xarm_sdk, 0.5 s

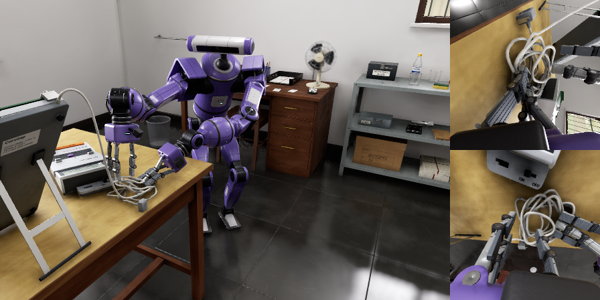R 762 -527 858, 22 -8 -97, -43 89 -17, 50. L 718 -455 788, 40 -81 -44, 20 -39 90, 0. Camera 1815 -474 1376, -88 26 -40, 28 96 1
right.set_servo_cartesian([762.4, -527.3, 857.5, -169.9, 9.3, -152.4])
right.set_gripper_position(335)
left.set_servo_cartesian([718.2, -454.9, 787.6, 115.9, 0.5, 26.5])
left.set_gripper_position(0)

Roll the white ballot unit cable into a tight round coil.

right.set_servo_cartesian([773.2, -512.5, 881.4, -166.8, 8.7, -147.3])
left.set_servo_cartesian([718.1, -454.8, 786.8, 116.0, 0.5, 26.5])
